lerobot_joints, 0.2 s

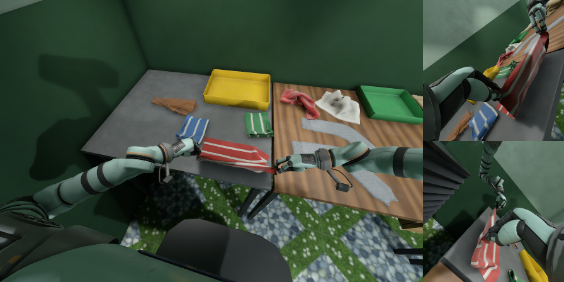R joints 82 67 -112 102 -3 46 39, 393 -137 889, -5 47 -88, -9 88 47, 0, tips 10 36 104, 17 33 102, 2 42 107. L joints 5 54 -27 136 35 -47 44, 389 156 902, 32 -29 -90, -78 47 -42, 0, tips 13 -37 105, 19 -46 107, 3 -36 102. Torso joints 265. Base. Head 14 49. Camera 120 19 1382, 56 16 -81, 25 -97 -3
{"right_j1.pos": 82.5, "right_j2.pos": 67.1, "right_j3.pos": -112.4, "right_j4.pos": 102.1, "right_j5.pos": -2.9, "right_j6.pos": 45.8, "right_j7.pos": 38.5, "right_grip.pos": 0, "right_thumb_x.pos": 10.3, "right_thumb_y.pos": 35.9, "right_thumb_z.pos": 103.7, "right_index_x.pos": 17.1, "right_index_y.pos": 33.4, "right_index_z.pos": 102.0, "right_middle_x.pos": 2.1, "right_middle_y.pos": 41.8, "right_middle_z.pos": 106.8, "left_j1.pos": 5.4, "left_j2.pos": 54.4, "left_j3.pos": -26.9, "left_j4.pos": 136.1, "left_j5.pos": 35.0, "left_j6.pos": -47.0, "left_j7.pos": 44.3, "left_grip.pos": 0, "left_thumb_x.pos": 13.5, "left_thumb_y.pos": -37.5, "left_thumb_z.pos": 104.7, "left_index_x.pos": 18.5, "left_index_y.pos": -46.4, "left_index_z.pos": 106.7, "left_middle_x.pos": 3.3, "left_middle_y.pos": -35.7, "left_middle_z.pos": 102.3, "t1.pos": 264.8, "forward.pos": 0.0, "left.pos": 0.0, "turn_left.pos": 0.0, "pan.pos": 14.3, "tilt.pos": 48.6}

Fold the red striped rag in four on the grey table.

{"right_j1.pos": 82.4, "right_j2.pos": 67.3, "right_j3.pos": -112.5, "right_j4.pos": 102.6, "right_j5.pos": -3.3, "right_j6.pos": 46.0, "right_j7.pos": 38.3, "right_grip.pos": 0, "right_thumb_x.pos": 17.2, "right_thumb_y.pos": 67.0, "right_thumb_z.pos": 84.5, "right_index_x.pos": 13.8, "right_index_y.pos": 17.0, "right_index_z.pos": 91.4, "right_middle_x.pos": 5.2, "right_middle_y.pos": 26.3, "right_middle_z.pos": 97.8, "left_j1.pos": 5.2, "left_j2.pos": 54.5, "left_j3.pos": -26.8, "left_j4.pos": 136.3, "left_j5.pos": 34.9, "left_j6.pos": -46.9, "left_j7.pos": 44.2, "left_grip.pos": 0, "left_thumb_x.pos": 18.0, "left_thumb_y.pos": -71.4, "left_thumb_z.pos": 84.0, "left_index_x.pos": 15.1, "left_index_y.pos": -18.4, "left_index_z.pos": 91.7, "left_middle_x.pos": 4.8, "left_middle_y.pos": -30.1, "left_middle_z.pos": 98.7, "t1.pos": 264.8, "forward.pos": 0.0, "left.pos": 0.2, "turn_left.pos": 0.0, "pan.pos": 14.2, "tilt.pos": 48.6}
